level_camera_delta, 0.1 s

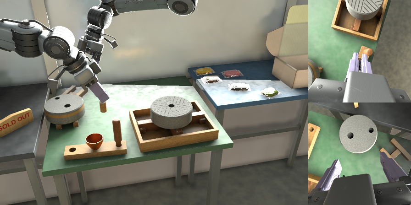R -279 452 1016, -35 89 -29, -64 0 77, 94. L -166 434 783, 44 88 16, 34 0 -94, 9. Base. Camera 1346, -1 51 86, 100 2 0

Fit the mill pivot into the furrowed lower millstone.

R500500500 L548493520500502499492 B500500500
